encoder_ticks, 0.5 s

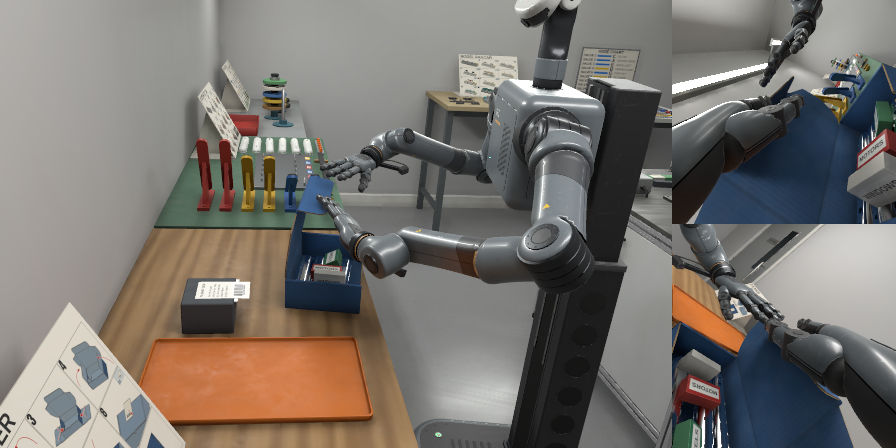R joints -9 43 -7 135 75 -44 -43, 482 -127 200, 44 41 -80, 32 76 57, 46, tips 71 87 86, 34 144 95, 6 154 101, -22 148 93. L joints 12 71 -49 127 68 9 -41, 505 97 155, 65 -43 -62, -12 75 -65, 46, tips 72 -87 86, 33 -143 96, 6 -155 99, -22 -147 93. Torso joints 703. Base. Camera 430 1306 693, 4 -93 -37, -100 -7 5
1947,2533,1967,3585,2905,1551,1558,46,71,87,86,34,144,95,6,154,101,-22,148,93,2182,2852,1494,3494,2818,2156,1578,46,72,-87,86,33,-143,96,6,-155,99,-22,-147,93,703,0,0,2048

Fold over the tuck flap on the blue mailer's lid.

1905,2478,1941,3510,3028,1660,1197,46,71,87,86,34,146,92,6,156,97,-22,148,93,2175,2869,1446,3468,2768,2246,1570,44,72,-87,86,33,-146,92,6,-152,102,-22,-147,93,703,0,0,2048
